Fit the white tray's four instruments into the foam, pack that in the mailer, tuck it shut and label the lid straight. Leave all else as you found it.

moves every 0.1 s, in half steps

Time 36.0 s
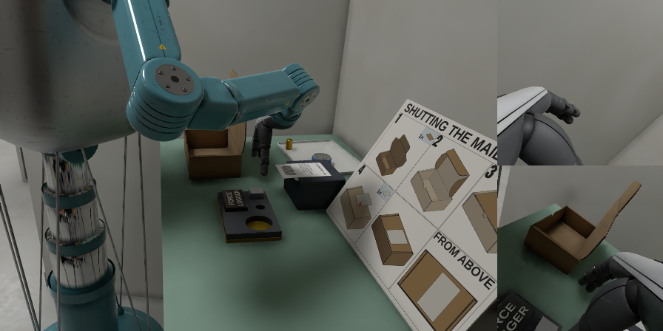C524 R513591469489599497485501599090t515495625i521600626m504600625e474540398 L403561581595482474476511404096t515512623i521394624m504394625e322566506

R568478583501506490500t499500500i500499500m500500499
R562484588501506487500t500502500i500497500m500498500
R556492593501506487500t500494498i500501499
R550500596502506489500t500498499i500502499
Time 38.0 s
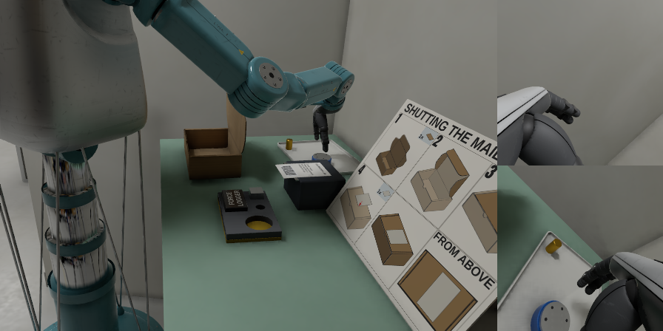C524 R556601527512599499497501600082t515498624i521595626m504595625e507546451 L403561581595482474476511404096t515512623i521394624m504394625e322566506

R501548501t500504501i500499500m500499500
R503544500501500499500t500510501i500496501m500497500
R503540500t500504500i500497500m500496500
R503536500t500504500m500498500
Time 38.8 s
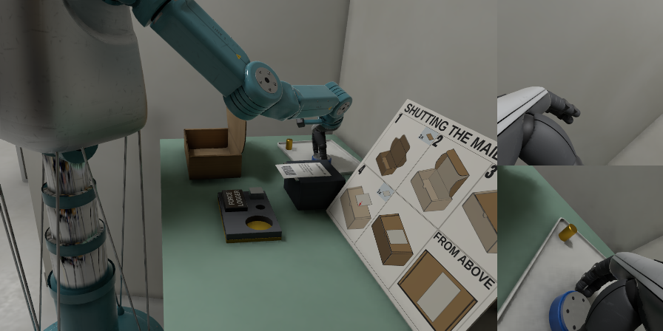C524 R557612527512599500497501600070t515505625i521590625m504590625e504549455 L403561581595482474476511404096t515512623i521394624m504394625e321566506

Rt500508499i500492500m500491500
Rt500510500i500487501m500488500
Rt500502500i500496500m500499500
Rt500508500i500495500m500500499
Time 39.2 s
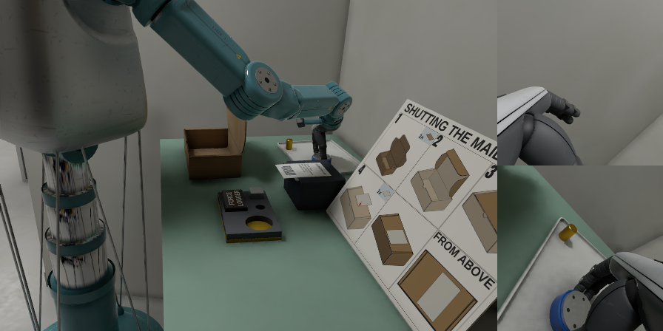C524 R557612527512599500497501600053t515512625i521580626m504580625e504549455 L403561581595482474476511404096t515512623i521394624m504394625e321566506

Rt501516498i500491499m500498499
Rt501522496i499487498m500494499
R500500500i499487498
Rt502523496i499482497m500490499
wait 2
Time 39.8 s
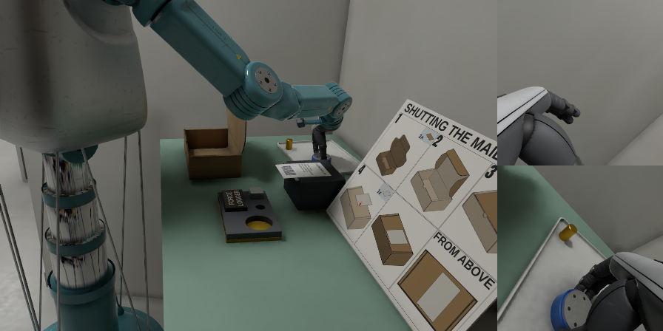C524 R557612527512599500497501600049t515516624i521579625m504579625e504549455 L403561581595482474476511404096t515512623i521394624m504394625e321566506

Rt501522495m500493498
R500488497t501520497i500485498m500494499
R500464497t501518497i500486498
R500442492i499487498
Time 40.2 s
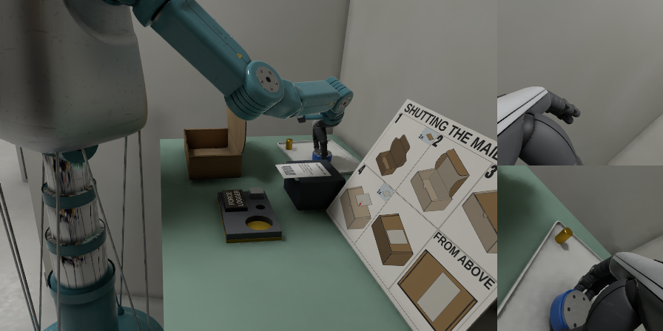C524 R557607527512599500497501600049t515515625i522579625m504579625e505549454 L403561581595482474476511404096t515512623i521394624m504394625e322566506

R496430480499502501500t501517497i499488498m501495499
R493424461499504504500t501516497
R492420444499504504500t501515497
R485424431497504506500i499489499
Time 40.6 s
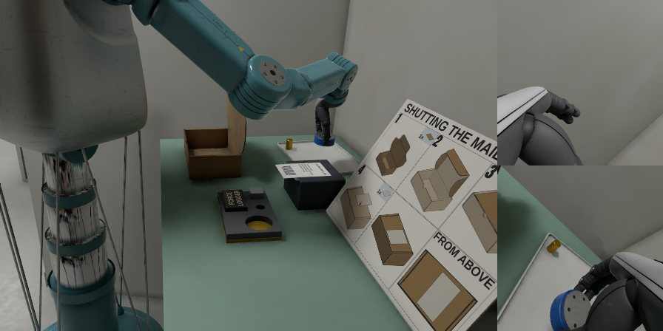C524 R555594519511599499499502600049t515515624i521579625m504579625e507544442 L403561581595482474476511404096t515512623i521394624m504394625e322566506

R479432423497504506500t501517497i499488498e497470418
R472440419499504504500t501519497i499487498m500494499
R466448416499504504500t501520497i499486498
R459454415
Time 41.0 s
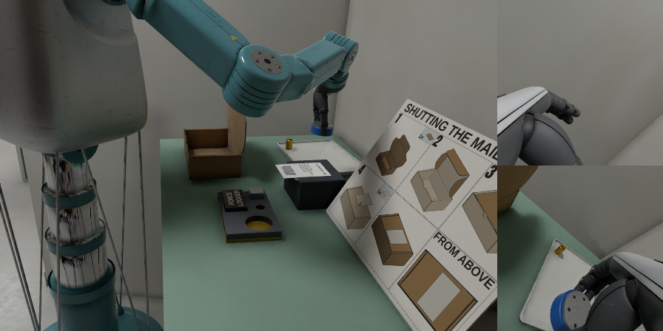C524 R549579500508600497503503600049t515515624i521579625m504579625e505537423 L403561581595482474476511404096t515512623i521394624m504394625e321566506

R455460414497502503500e456486424
R452466411497502503500
R450472410497502503500t501518497i500487498
R449478408497502503500
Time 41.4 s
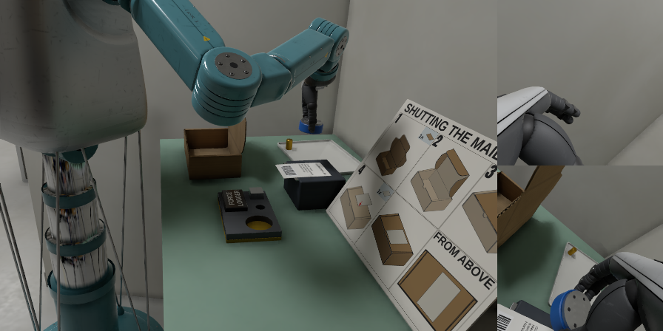C524 R538572482507600496504504600049t515515624i521579625m504579625e493537408 L403561581595482474476511404096t515512623i521394624m504394625e321566506

R449486408497504503500
R447498407t500517497i499488498
R447512407497502503500
R449526411499502504500m501495499
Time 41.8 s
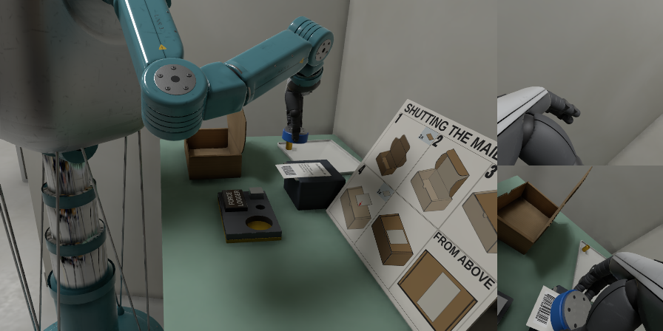C524 R527573463506600495506505600049t515515624i521579625m504579625e475540399 L403561581595482474476511404096t515512623i521394624m504394625e322566506

R450542415499504504500t501516498
R451554421
R455562428497502503500
R458568434497502503500
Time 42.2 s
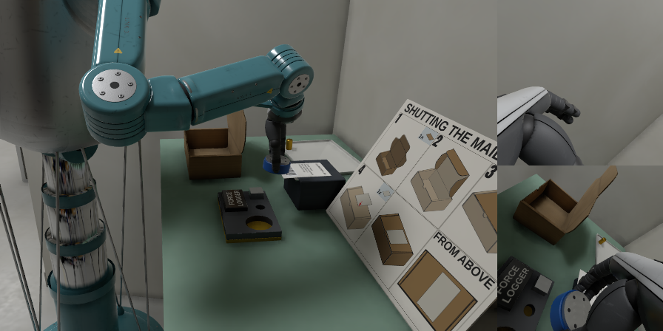C524 R517585446503600494507506600049t515515624i521578625m504579625e456542395 L403561581595482474476511404096t515512623i521394624m504394625e322566506

R460572435497502503500t502518497
R464568445497502503500
R475562463
R487554479
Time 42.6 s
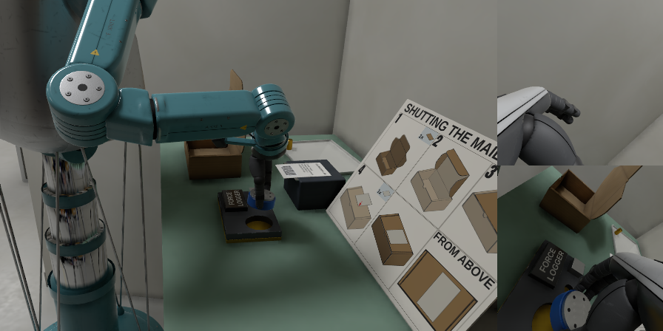C524 R510599436502600493509507599049t515515624i521578625m504579625e444543395 L403561581595482474476511404096t515512623i521394624m504394625e322566506

R494550492
R498536496
R500516500
hold
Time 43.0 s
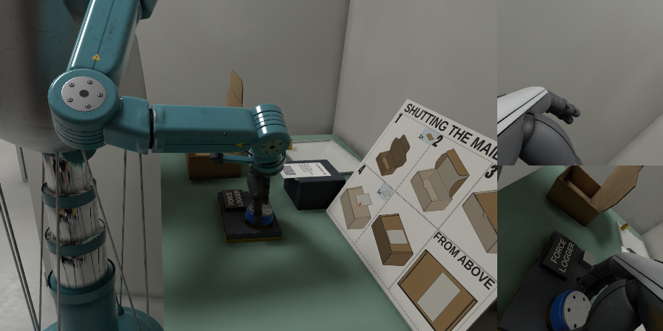C524 R510605436502600493509507599049t515515624i521578625m504579625e443545397 L403561581595482474476511404096t515512623i521394624m504394625e322566506

hold
hold
R499504499500500497500
R497508500
R497510500500500497500
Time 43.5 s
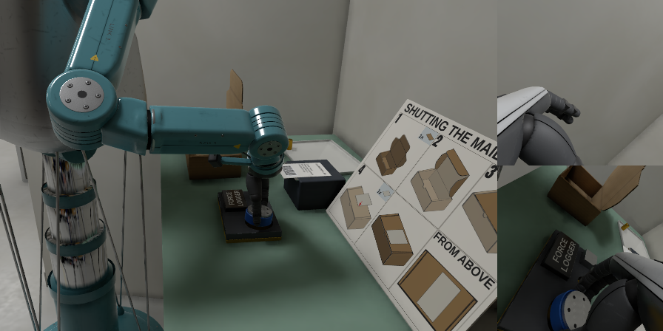C524 R510606435503600493509507599049t515515624i521578625m504579625e442545397 L403561581595482474476511404096t515512623i521394624m504394625e322566506

R500508500501498499500
R500506500
R504502504
R509502505
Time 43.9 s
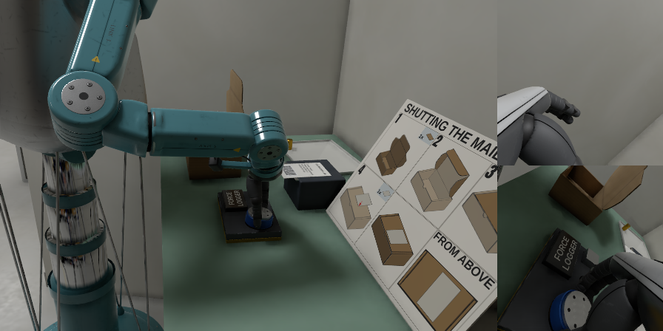C524 R510608436504600494508506600049t515515624i521578625m504579625e443546398 L403561581595482474476511404096t515512623i521394624m504394625e322566506

R506502503501502496500
R500504500504502490500
R497506497507500487500
R497506497508500486500
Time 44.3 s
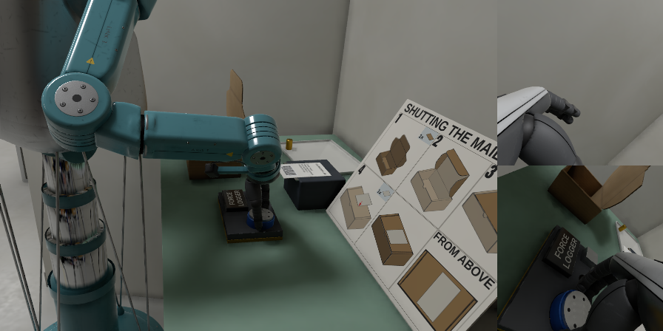C524 R511609436509599496508503600049t515515624i521578625m504579625e440547399 L403561581595482474476511404096t515512623i521394624m504394625e322566506

R496506499504500490500
hold
hold
R500502500
R500500500t501513498i499491499m500496499
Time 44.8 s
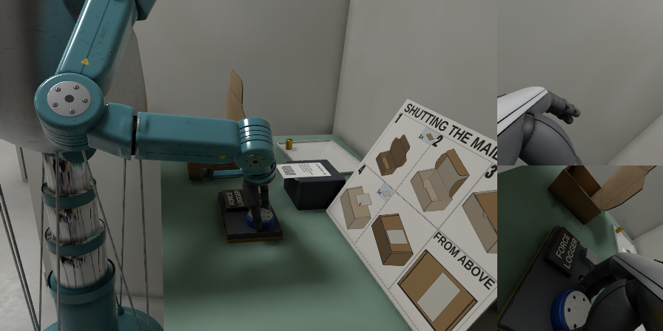C524 R510609436514599498509500600049t515515624i521578625m504579625e437547400 L403561581595482474476511404096t515512623i521394624m504394625e322566506

Rt500505500i500497500m500499500
Rt500499500i500501500m500501500
R500500500500500500500t500499500m500502500
Rt500499500i500502500m500502500
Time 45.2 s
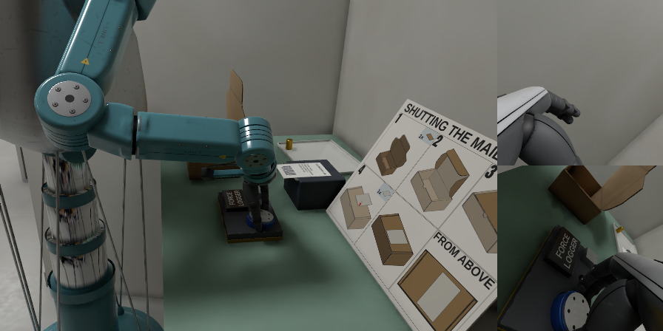C524 R510609436514599498509501600052t515513624i521579625m504580625e437547400 L403561581595482474476511404096t515512623i521394624m504394625e322566506

Rt500498500i500503500m500503500
Rt500494500i500506500m500505500
Rt500494500i500508500m500505500
Ri500505500m500504500
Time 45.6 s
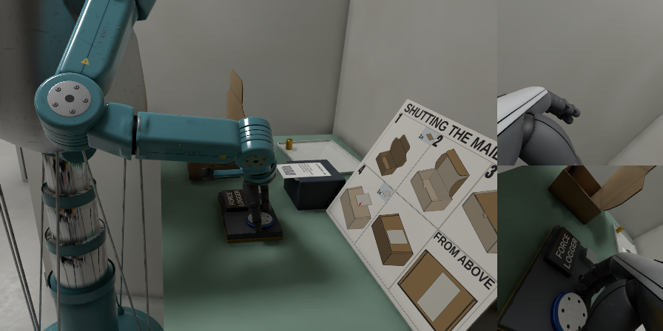C524 R510609436514599498509501600060t515510625i521583625m504584625e437547400 L403561581595482474476511404096t515512623i521394624m504394625e322566506

hold
R500496500
R499478501
R499456504500498500500
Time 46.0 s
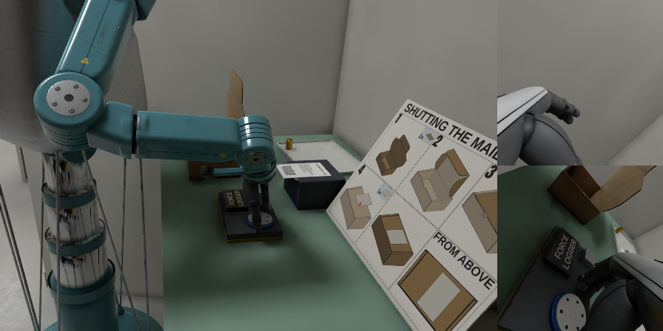C524 R510608436514599498509501600065t515507625i521587625m504587625e437546399 L403561581595482474476511404096t515512623i521394624m504394625e322566506

R501442517501496499500
R506438538501492499500t500501500i500499500
R511440562504486498500t500505500i500496500m500498500
R516446580504482498500t500502500i500498500
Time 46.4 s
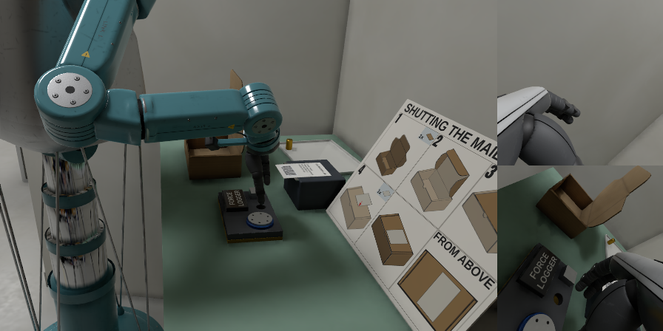C524 R511594444515599500502499600063t515508625i521586625m504587625e440544396 L403561581595482474476511404096t515512623i521394624m504394625e322566506

R517450587504480496500t500505500i500497500m500498500e560514506
R517452590504480496500t500501500i500499500m500498500
R519456591504480496500t500503500i500497500m500499500
R520462596505480494500t500500499i500499500m500498500
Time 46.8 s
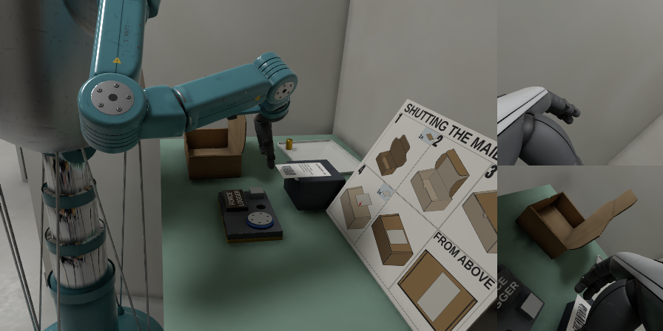C524 R515585460517598504490497599058t515511625i521583625m504585625e455546398 L403561581595482474476511404096t515512623i521394624m504394625e322566506

R520470598505478494500t500503500i500497500
R520476598505478494500t500501500i500499500m500497500
R520484598504478493500t500503500i500497500m500499500
R519490600504478493500t500501500i500499500m500498500
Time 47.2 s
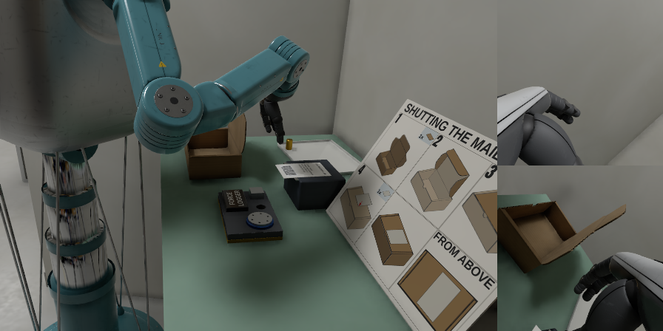C524 R520579484521597511472495596053t515513624i521581625m504582625e474548405 L403561581595482474476511404096t515512623i521394624m504394625e322566506

R520496601504478493500t500503500i500498500
R520502601504478493500t500501500i500499500m500497500e573508565
R520510601505478491500t500503500i500498500m500499500e561512573
R519518600505478491500t499500500i500499500m500498500
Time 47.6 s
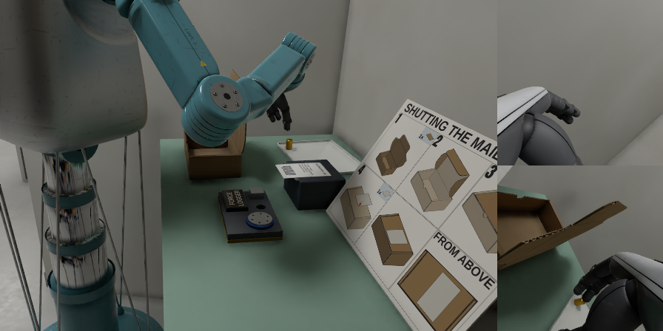C524 R524579506524596516457495590049t515515624i521579625m504580625e490549419 L403561581595482474476511404096t515512623i521394624m504394625e322566506

R519524600505478491500
R519530597505480491500t500499500m500499500
R519536597504480490500m500499500
R517540596503480491500t500501500
